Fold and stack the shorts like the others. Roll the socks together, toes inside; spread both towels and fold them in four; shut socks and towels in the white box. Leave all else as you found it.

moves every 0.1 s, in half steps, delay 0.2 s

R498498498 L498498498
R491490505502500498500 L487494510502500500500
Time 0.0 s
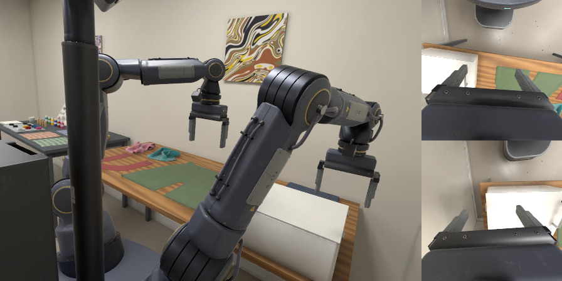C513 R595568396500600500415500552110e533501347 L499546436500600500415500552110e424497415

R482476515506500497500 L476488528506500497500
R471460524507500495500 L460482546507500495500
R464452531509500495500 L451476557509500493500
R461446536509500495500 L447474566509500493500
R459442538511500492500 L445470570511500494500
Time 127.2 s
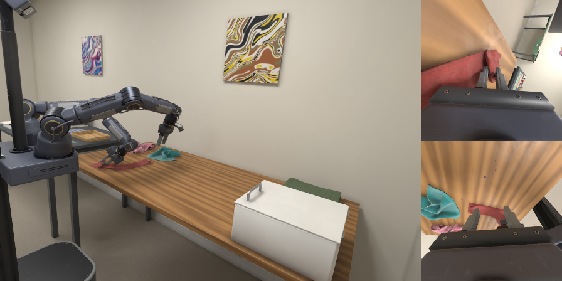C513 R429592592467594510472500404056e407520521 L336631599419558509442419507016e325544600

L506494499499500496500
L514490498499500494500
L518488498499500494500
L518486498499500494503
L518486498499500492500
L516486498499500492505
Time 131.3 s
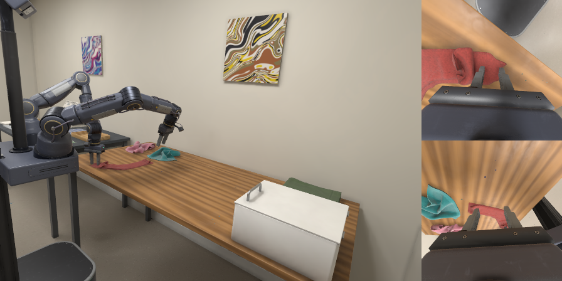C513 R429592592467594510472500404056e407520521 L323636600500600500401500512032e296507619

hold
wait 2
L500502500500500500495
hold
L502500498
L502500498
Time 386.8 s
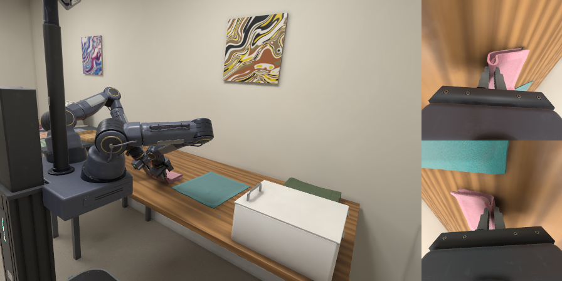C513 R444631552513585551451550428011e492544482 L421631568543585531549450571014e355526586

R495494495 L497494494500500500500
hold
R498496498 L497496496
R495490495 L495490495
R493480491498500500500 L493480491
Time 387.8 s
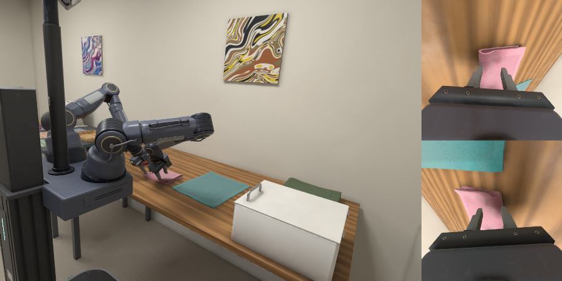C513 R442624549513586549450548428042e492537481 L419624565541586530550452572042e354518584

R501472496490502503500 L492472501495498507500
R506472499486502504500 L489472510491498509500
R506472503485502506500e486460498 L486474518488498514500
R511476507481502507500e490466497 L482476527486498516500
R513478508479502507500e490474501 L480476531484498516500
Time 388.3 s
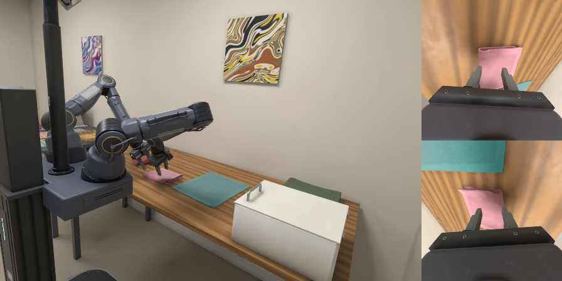C513 R443617548510591540448539424045e489526480 L417617567533591524552461576045e350507579

R514480512477502507500 L478480533484498516500
R514486510479502507503 L480488533486498516503
R514492510481502507500 L480494533486500516500
R514498510483502506500 L480496533488500516500
R514500512482502504500 L482498531490500514500
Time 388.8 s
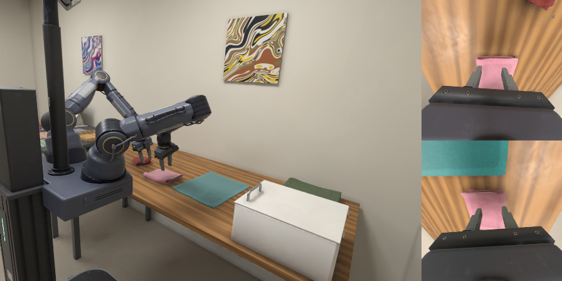C513 R447613551505598522445520419045e487522482 L412613576519598512555479581045e343504579

R514500512484502504500 L484500532490500514500
R514500512486500502500 L487500534492500513500
R516500512486500502500 L486500532493500511500
R516500510488502502500 L488502532493502511500
R512500511490502501503 L488502530495502509500
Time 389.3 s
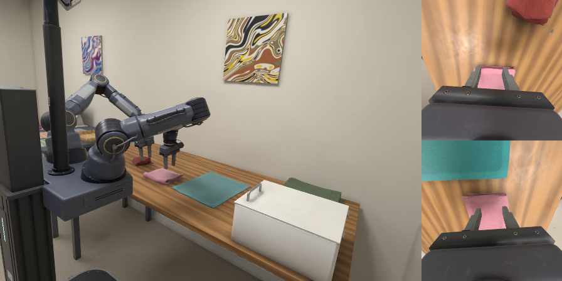C513 R451613555501600508443507418048e486525487 L409613585507600504557493582048e340509583

R512502511490502501500 L490502528495500509500
R509502507492502501500 L491500521497500506500
R505500503 L496500513499500504500
R500498500498500500503
hold
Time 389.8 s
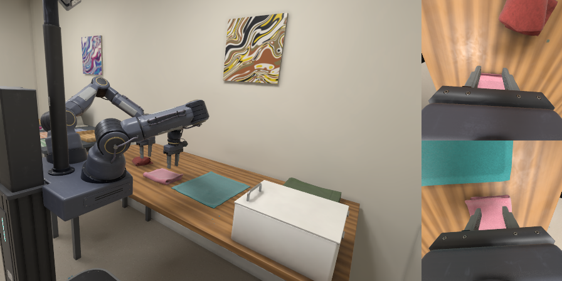C513 R454614557500600500442500419051e485527490 L407614591500600500558500582048e340513585

hold
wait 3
B501498500
B504490499
B508479498
B512467496
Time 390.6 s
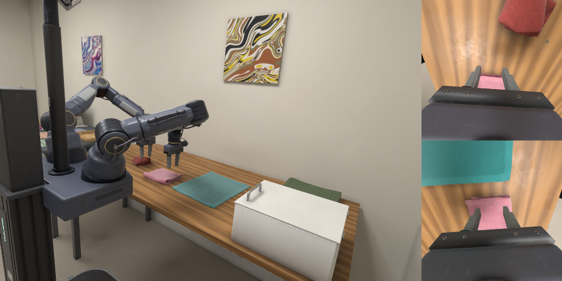C513 R455613557500600500442499419051e487527490 L407614591500600500558500582048e342513584

B515458495
B518449494
B520442494
B522438493
B523436493
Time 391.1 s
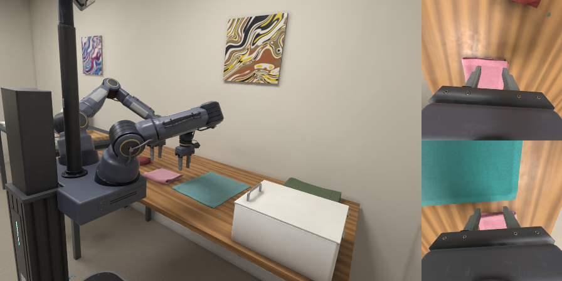C513 R477614550500600499441499420051e510527482 L430614585500600500559500581048e368513579

B523437493
B523436493
B522440493
B519448494
B516455494
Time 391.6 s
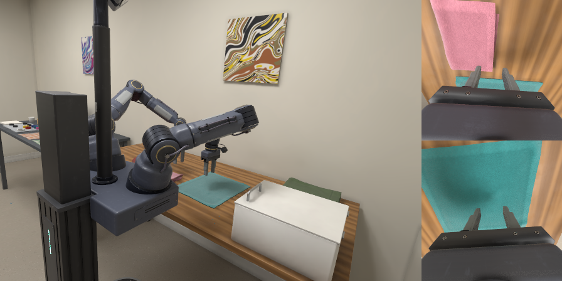C513 R513614539499600500439499421051e544527470 L467614575500600500561500579048e404513570

B513464496
B509475497
B505486499
hold
hold
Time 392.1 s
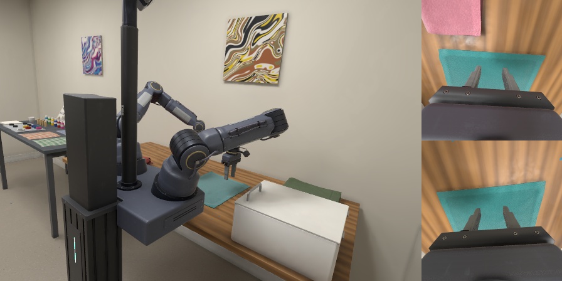C513 R534614532499600500437499422051e561527464 L489614568500600500562500578048e422513566

hold
hold
hold
hold
hold
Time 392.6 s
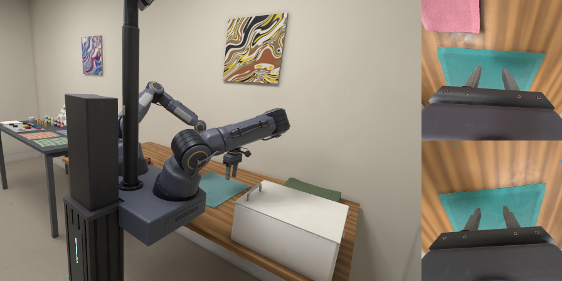C513 R534614532499600500437499422051e561527464 L489614568500600500562500578048e422513566

R498512498 L500512498
R500524498 L500524498
R500536498 L499536496
R502542498 L499542496
R500546498 L499546496
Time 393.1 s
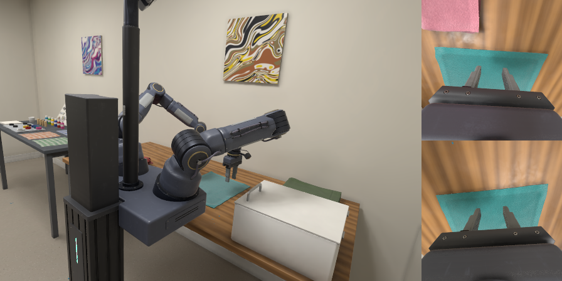C513 R534618531499600500437499422051e562529465 L489618568500600500562500578048e424515566

R500548498 L502548498
R500546500e503534510 L501546496
R500544498e502534512 L499544496
R500540498502500498500e501532510 L500538498
R500530498 L500530498
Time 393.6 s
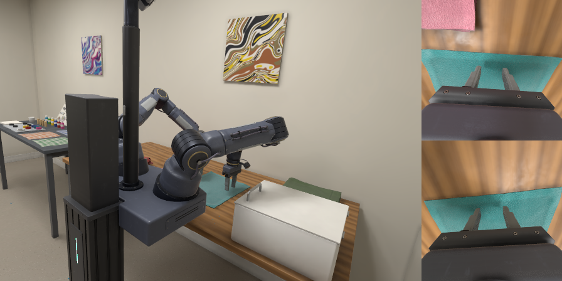C513 R535631531499600499437499422051e562537467 L489631568500600500562500578048e428522568

R500520498 L498520498
R500512498 L498512498
R498508500 L500508498
R498506498 L500506498
R498504498500500500497 L500504498
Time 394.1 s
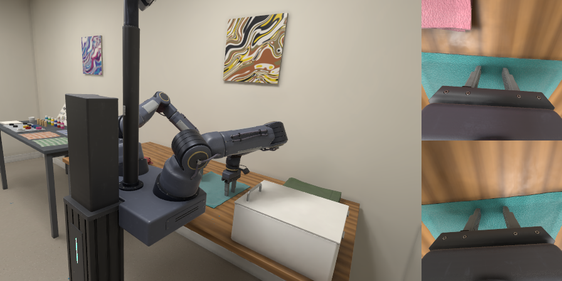C513 R535636531500600500437500422051e562540468 L489636568500600500562500578048e430526569

R498504498500500500496
R498504498500498500509
hold
hold
hold
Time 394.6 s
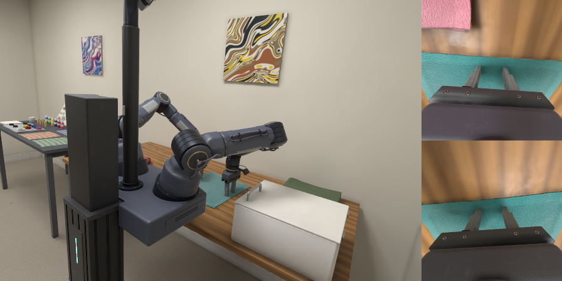C513 R535636531500600500438501422049e562540468 L489636568500600500562500578048e430526569

hold
hold
R500502498500500500496 L500502498500500500496
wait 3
R498504498500502500497 L498502498500500500497
hold
hold
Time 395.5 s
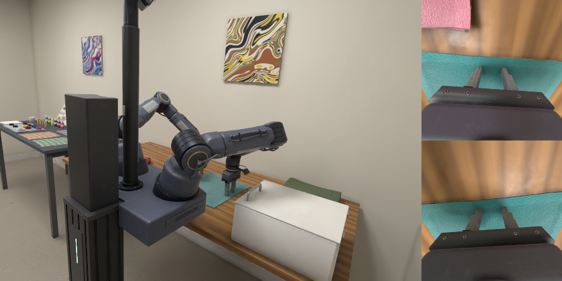C513 R535636532500600500438500422043e562540468 L490636568500600500562500578042e431526569

hold
R500502498500500500496 L498502498500500500496
hold
R500504498500500500497 L498502498500500500497
hold
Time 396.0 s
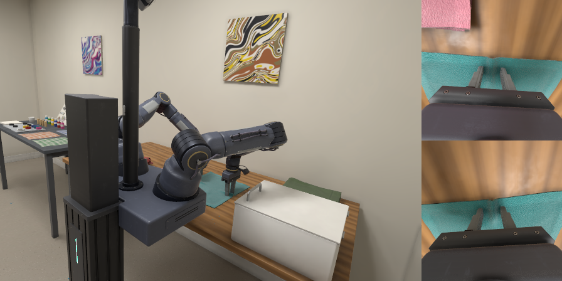C513 R535636532500600500437500422040e562540468 L490636568500600500562500578038e431526569

hold
hold
R497502496500500500496 L498502498500500500496
hold
R499504496500500500497 L498502498500500500497
hold
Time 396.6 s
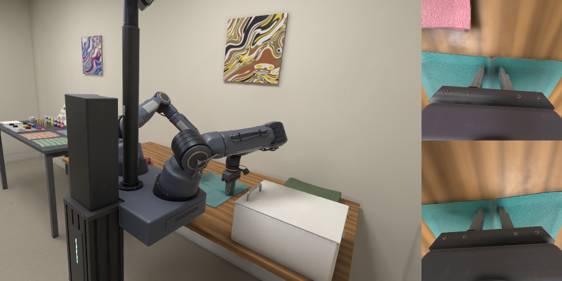C513 R535636532500600500437501422033e562540468 L490636568500600500562500578032e430526569

hold
hold
R500504498498500500496 L498502498500500500496
hold
R498502498500500500497 L498502498500500500497
hold
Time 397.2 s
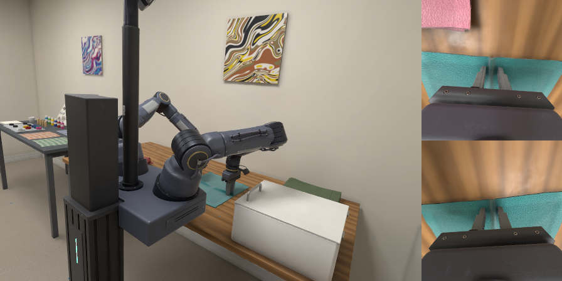C513 R535636532500600500438500422027e562540469 L490636568500600500562500578026e430526569

hold
hold
R499504496500500500496 L498502498500500500496
hold
R499502496500500500497 L498502498500500500497
hold
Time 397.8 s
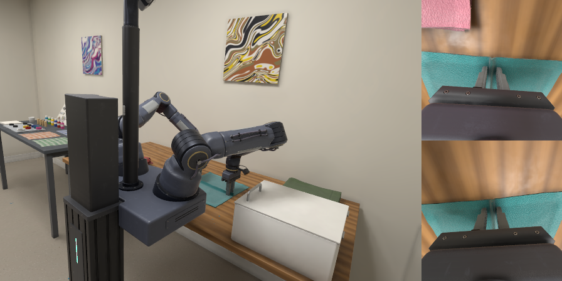C513 R535636532500600500437500422021e562540468 L490636568500600500562500578020e430526569

hold
hold
R500504498498500500496 L498502498500500500496
hold
R498502498500500500496 L498502498500500500497
hold
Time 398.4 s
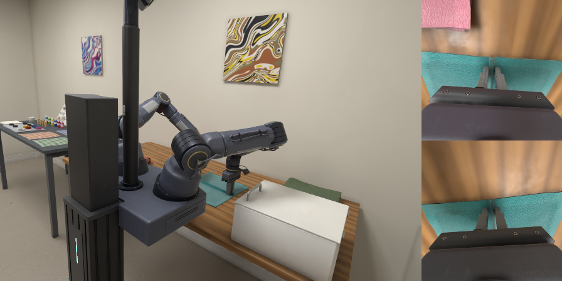C513 R535636532500600500438500422016e562540468 L490636568500600500562499578014e430526569

hold
hold
R499504496500500500497 L498502498500500500497
R499504496500500500497
R500502498500500500497 L498502498500500500497
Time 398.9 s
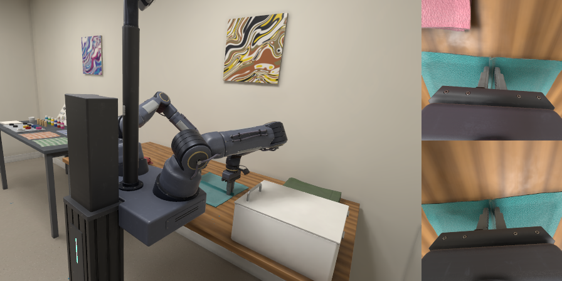C513 R535636532500600500438500422012e562540468 L490636568500600500562499578009e430526569

hold
R500504498500500500497
hold
L498502498500500500497
hold
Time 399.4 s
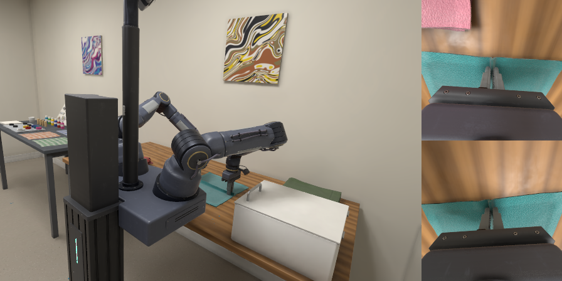C513 R535636531500600500438500422006e562540468 L489636567501600500562499578005e430526569

R500502498500500500497
hold
hold
L500502498500500500506
hold
R500504498500500498506
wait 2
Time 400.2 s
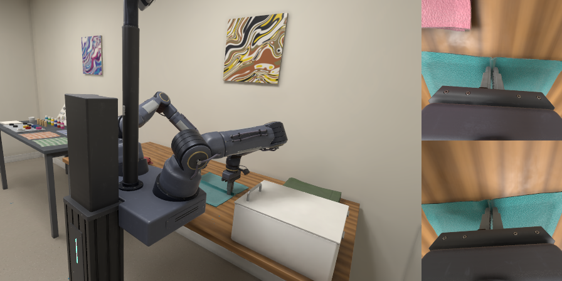C513 R535636531500600500438500422005e562540468 L489636567500600500562499578004e430526569

hold
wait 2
R500492498 L498492498
R500480498 L498480498
R500468498 L498468500
R498464498 L498462498
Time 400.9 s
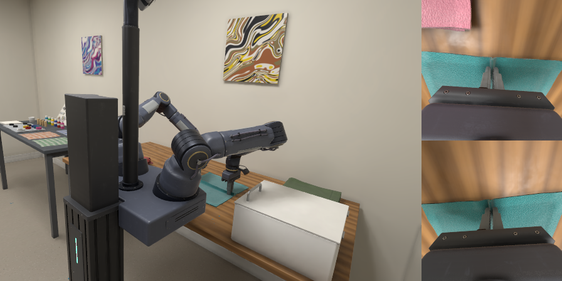C513 R535635531500600500438501422005e562539468 L489635568500600500562499578005e430524569

R500460498 L498460498e488484498
R500460498e501486492 L498462498
R500456498 L498458500
R498458498 L498456498
R500454498 L498454498
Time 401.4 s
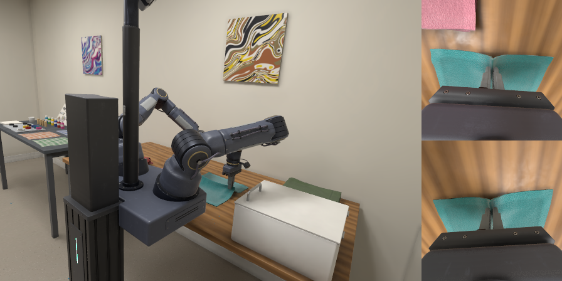C513 R535626531501600500438501422005e562533466 L489626568501600500562499578005e426519567

R500454498 L500454498
R500452498 L498454500
R500452498 L498450500
R500448500500498502500e499484490 L498448498498498500500
R500446502 L498446498
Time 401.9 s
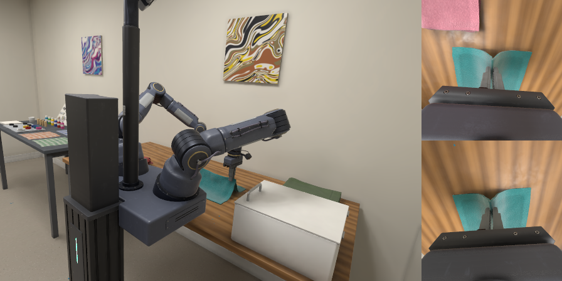C513 R535614531501600500438501422005e561525463 L489614568501600500562499578005e423511565

R503442506500496502500 L498444500498496498500
R503442510502494502500 L496442501498494498500
R506446511503492504500 L496446499498492498500e479482491
R506454513503492504500 L496452499500492498500
R508464515500490502500 L496464501500490498500
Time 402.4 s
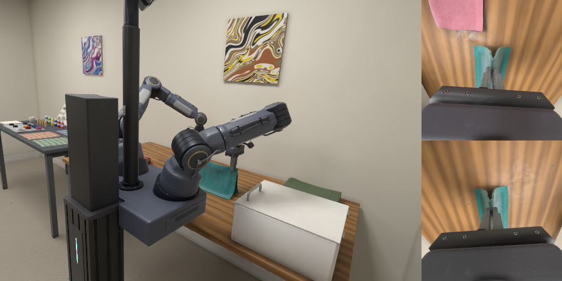C513 R536600533499600501441500420005e560520460 L489600568501600499560500580005e418505562

R506474517500488500500 L494474499500488498500
R510482525500486500500 L494484499500486498500
R510488529502484498500 L492486501502484500500
R509490537502480498500 L490490501502480500500
R512490543501476496500e493522535 L490490499502476500500
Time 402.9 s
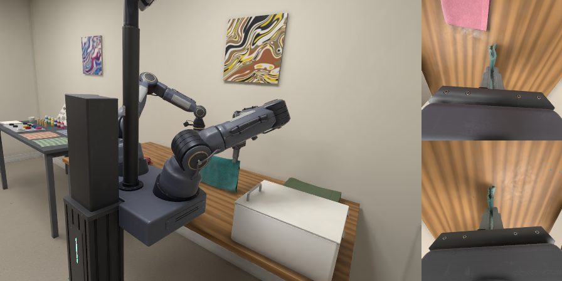C513 R539592538497600501449500414005e559520463 L488592568503600499551499586005e415501559

R511490547501474496500 L490490499502474502500
R511494551504474497500 L492492499504474501500
R509494553504474497500 L492494499504474501500
R507494552503474495500 L492494501504474501500
R505494550503474495500 L494494501504474501500
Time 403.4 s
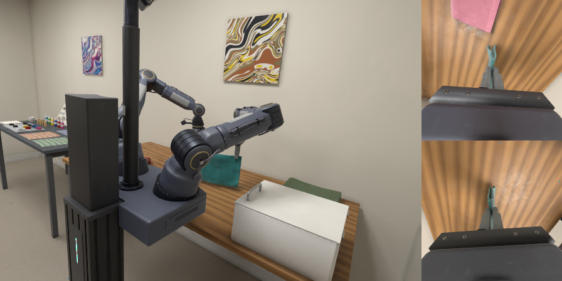C513 R542590551499600503469502405005e556524473 L485590568502600502531497595004e414497556

R504496546504476497500 L496496501504476501500
R504498542504480497500 L498498500504478501500
R502500540504480497500 L498500500502480502500
R501500538505482495500 L498500500502482502500
R501500536506484497500 L498500500504482501500
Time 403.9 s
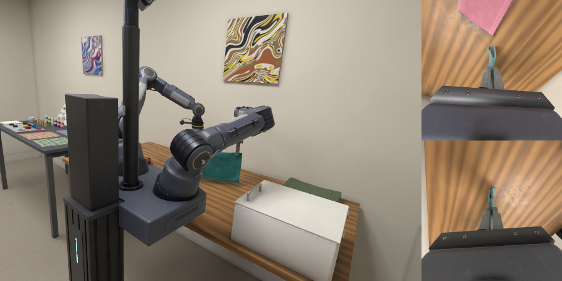C513 R543590563500600505490505401005e550528483 L485590569500600506510494599004e416495554

R498500533504484497500 L498500500504484501500
R498502531504484497500 L498500500504486501500
R498502529504486497500 L500502502502486502500
R499502524504488497500 L500502500503488504500
R497502523504490497500 L500502500503488504500
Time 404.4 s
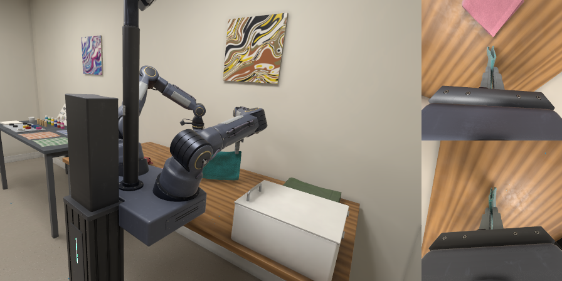C513 R543590573502600509505509400005e545530489 L484590570498600509496491600004e418494553

R499500518504492497500 L500502500502490502500
R497500510502494500500 L500500500502494500500
hold
hold
hold
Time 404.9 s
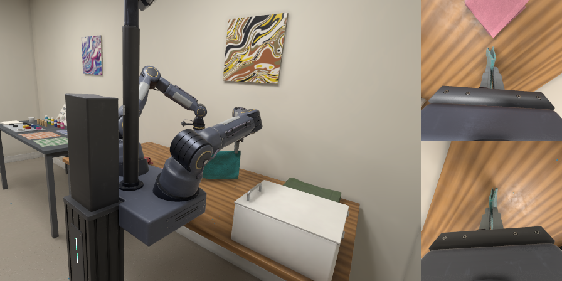C513 R543591578502599511512510401005e543532493 L485591570496599510488490599004e420494553

R500498498
hold
L499500496
hold
hold
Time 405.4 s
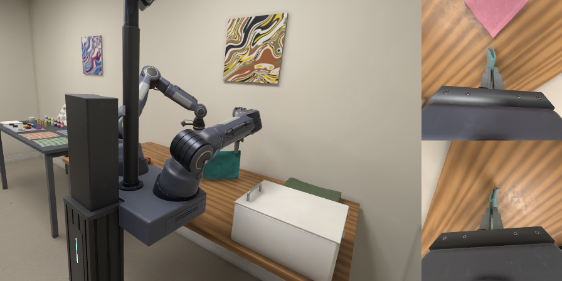C513 R543591578502599511512510401005e543532493 L485591570496599510488490599004e420494553

hold
hold
hold
hold
hold
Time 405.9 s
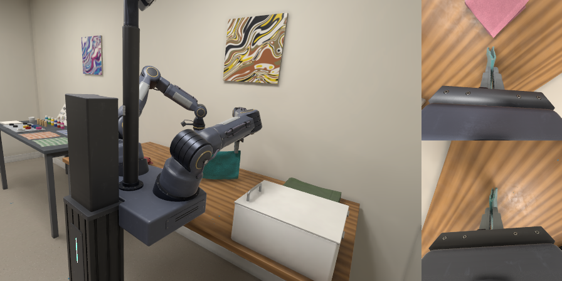C513 R543591578502599511512510401005e543532493 L485591570496599510488490599004e420494553

hold
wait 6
R495504493502500500500e509510495 L495504491502500500500e499506504
R492510485502500502500 L492510485
R493516479504500501500 L491516479504500499500
R493516479505500503500 L493516479506500499500
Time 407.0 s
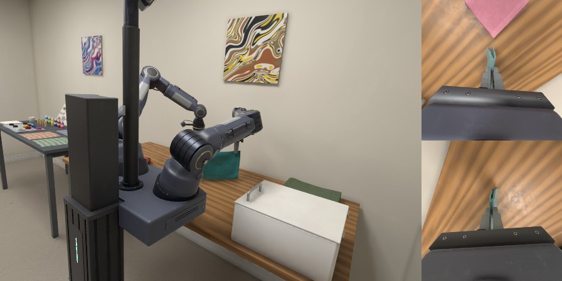C513 R543593576502599511512511401005e545533491 L484592569496599511488489599004e419495553

R492518475505498503500 L492518475506500499500
R492518473505498503500 L494518475504500497500
R496520468505500503500 L496520470506500497500
R499520466505500503500 L499520466506500499500
R505522463505500503500 L503522463506500499500
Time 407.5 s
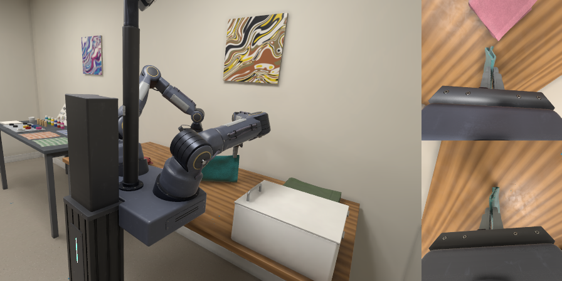C513 R541597570499599516512516402005e551533483 L483597563497599515488485598004e421493552

R505524463506500503500 L505524465506500499500
R505526465506500501500 L505526463506500499500
R503528463506500501500 L503528463506500499500
R503530465506500501500e524514466 L503530465506500501500
R503532465506500501500e523516464 L503532465506500501500
